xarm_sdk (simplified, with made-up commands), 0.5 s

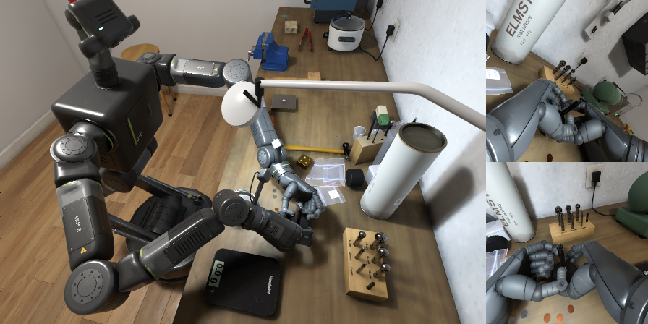R 637 -221 30, 35 54 -76, 84 -55 0, 49, tips 15 13 125, 24 76 125, 6 77 125, -10 43 56, -22 42 51. L 639 -224 68, -2 -99 -14, -100 2 0, 16, tips 18 -25 106, 17 -68 108, 6 -44 73, -10 -41 64, -22 -39 58. Camera 588 -556 658, -17 64 -75, 98 21 -5
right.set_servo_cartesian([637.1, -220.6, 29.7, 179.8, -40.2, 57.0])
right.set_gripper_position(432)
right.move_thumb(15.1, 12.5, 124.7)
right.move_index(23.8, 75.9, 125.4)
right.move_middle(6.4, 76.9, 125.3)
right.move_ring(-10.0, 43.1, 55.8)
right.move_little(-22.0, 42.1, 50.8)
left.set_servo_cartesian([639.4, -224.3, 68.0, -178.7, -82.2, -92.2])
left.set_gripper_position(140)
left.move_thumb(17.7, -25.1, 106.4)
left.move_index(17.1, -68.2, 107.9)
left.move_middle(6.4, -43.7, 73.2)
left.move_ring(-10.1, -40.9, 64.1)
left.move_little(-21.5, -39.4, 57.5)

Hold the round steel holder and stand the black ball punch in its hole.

right.set_servo_cartesian([637.3, -220.2, 31.0, 180.0, -40.1, 56.8])
right.set_gripper_position(299)
right.move_thumb(19.5, 43.9, 118.5)
right.move_index(21.8, 60.7, 122.2)
right.move_middle(6.3, 61.3, 120.6)
right.move_ring(-10.2, 43.3, 55.7)
right.move_little(-21.6, 42.1, 50.7)
left.set_servo_cartesian([628.2, -171.7, 87.7, -178.3, -76.9, -92.6])
left.set_gripper_position(145)
left.move_thumb(17.1, -24.8, 106.8)
left.move_index(16.8, -67.6, 107.8)
left.move_middle(6.4, -43.8, 73.5)
left.move_ring(-10.0, -39.7, 65.9)
left.move_little(-20.6, -39.4, 59.5)
